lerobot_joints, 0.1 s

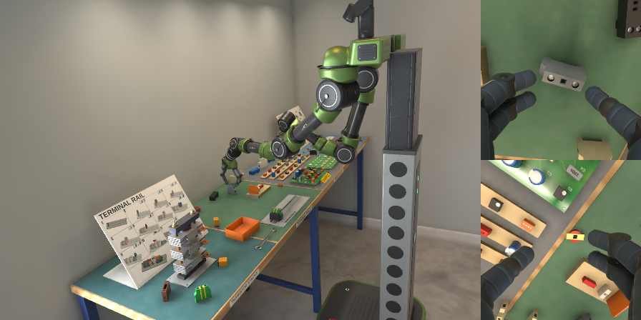R joints -8 9 117 -33 -100 -136, 516 -221 159, -1 0 -100, -64 77 1, 52, tips 0 -35 146, 12 34 147, -12 34 147. L joints -20 43 46 -18 -53 -152, 743 12 65, 0 0 -100, 100 4 0, 47, tips 0 33 145, 12 -32 146, -12 -32 146. Torso joints 657. Base. Camera -297 1515 779, 52 -80 -31, -85 -51 -10
{"right_j1.pos": -7.9, "right_j2.pos": 8.5, "right_j3.pos": 117.5, "right_j4.pos": -33.5, "right_j5.pos": -100.3, "right_j6.pos": -135.7, "right_grip.pos": 41, "right_thumb_x.pos": 0.0, "right_thumb_y.pos": -35.1, "right_thumb_z.pos": 145.7, "right_index_x.pos": 11.5, "right_index_y.pos": 33.9, "right_index_z.pos": 146.8, "right_middle_x.pos": -11.5, "right_middle_y.pos": 33.9, "right_middle_z.pos": 146.8, "left_j1.pos": -19.8, "left_j2.pos": 43.2, "left_j3.pos": 46.2, "left_j4.pos": -17.8, "left_j5.pos": -52.8, "left_j6.pos": -151.8, "left_grip.pos": 37, "left_thumb_x.pos": 0.0, "left_thumb_y.pos": 32.6, "left_thumb_z.pos": 145.0, "left_index_x.pos": 11.5, "left_index_y.pos": -31.7, "left_index_z.pos": 146.2, "left_middle_x.pos": -11.5, "left_middle_y.pos": -31.7, "left_middle_z.pos": 146.2, "t1.pos": 656.8, "forward.pos": 0.0, "left.pos": 0.0, "turn_left.pos": 0.0}

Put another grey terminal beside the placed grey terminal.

{"right_j1.pos": -7.9, "right_j2.pos": 8.5, "right_j3.pos": 117.5, "right_j4.pos": -33.5, "right_j5.pos": -100.3, "right_j6.pos": -135.7, "right_grip.pos": 41, "right_thumb_x.pos": 0.0, "right_thumb_y.pos": -35.4, "right_thumb_z.pos": 145.7, "right_index_x.pos": 11.5, "right_index_y.pos": 34.1, "right_index_z.pos": 147.2, "right_middle_x.pos": -11.5, "right_middle_y.pos": 34.1, "right_middle_z.pos": 147.2, "left_j1.pos": -19.8, "left_j2.pos": 43.8, "left_j3.pos": 42.8, "left_j4.pos": -18.5, "left_j5.pos": -50.1, "left_j6.pos": -150.6, "left_grip.pos": 32, "left_thumb_x.pos": 0.0, "left_thumb_y.pos": 28.6, "left_thumb_z.pos": 145.0, "left_index_x.pos": 11.5, "left_index_y.pos": -27.7, "left_index_z.pos": 146.2, "left_middle_x.pos": -11.5, "left_middle_y.pos": -27.7, "left_middle_z.pos": 146.2, "t1.pos": 656.8, "forward.pos": -0.1, "left.pos": 0.0, "turn_left.pos": 0.0}
